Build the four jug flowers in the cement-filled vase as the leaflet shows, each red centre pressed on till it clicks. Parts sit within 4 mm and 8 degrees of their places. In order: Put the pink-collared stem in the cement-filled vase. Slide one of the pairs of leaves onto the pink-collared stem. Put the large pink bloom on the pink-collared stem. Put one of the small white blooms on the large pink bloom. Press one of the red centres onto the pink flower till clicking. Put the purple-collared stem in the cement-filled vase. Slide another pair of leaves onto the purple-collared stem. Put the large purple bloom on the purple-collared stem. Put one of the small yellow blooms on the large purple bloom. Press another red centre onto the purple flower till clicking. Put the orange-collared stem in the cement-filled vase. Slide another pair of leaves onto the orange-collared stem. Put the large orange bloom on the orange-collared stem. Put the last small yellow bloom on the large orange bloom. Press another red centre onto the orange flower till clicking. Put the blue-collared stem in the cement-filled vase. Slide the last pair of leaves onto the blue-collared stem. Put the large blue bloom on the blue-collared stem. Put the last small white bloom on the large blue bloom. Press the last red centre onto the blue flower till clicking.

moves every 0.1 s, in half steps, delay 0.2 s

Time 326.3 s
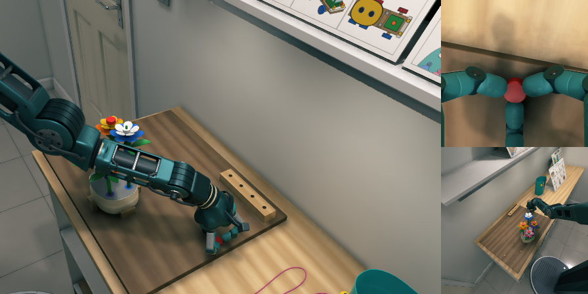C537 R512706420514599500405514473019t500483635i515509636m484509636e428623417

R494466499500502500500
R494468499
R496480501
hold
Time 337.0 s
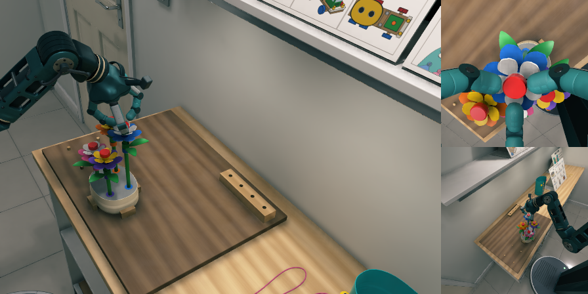C537 R452643452521597509438521425029t500477636i519511637m480511636e375628420

R500490500
hold
hold
R506482491t500495501i505503500m495503501
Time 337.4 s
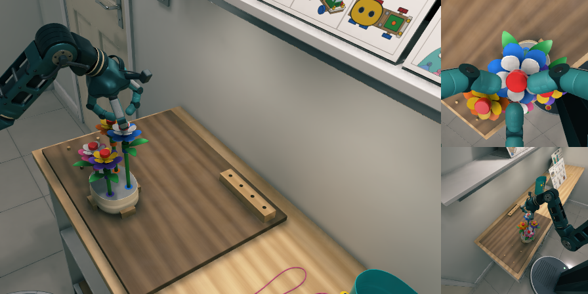C537 R452640452521597509438521425029t500477636i519511637m480511636e378628420

R510464477t500489502i510506502m490506502
R525456451497506502500t500487507i514508509m486508509
R538456424495512506500t500484515i514508515m486508515
R544454409496518508500t500483513i512507511m488507511
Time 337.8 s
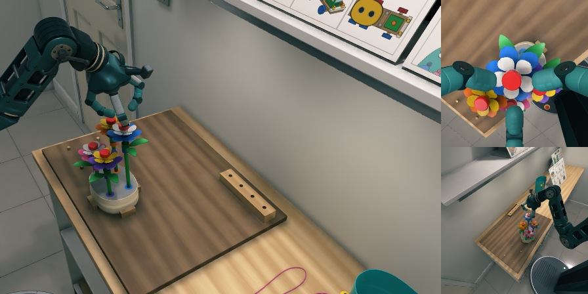C537 R453635448521597509437521425043t500470638i526515638m474515638e381627421

R544456406495520506500t500482508i515509507m485509507
R544456409493518508500t500484502i516509503m484509503
R542458416492516506500t500484500i517510501m483510501
R532468436495512504500t500481500i516509500m484509500
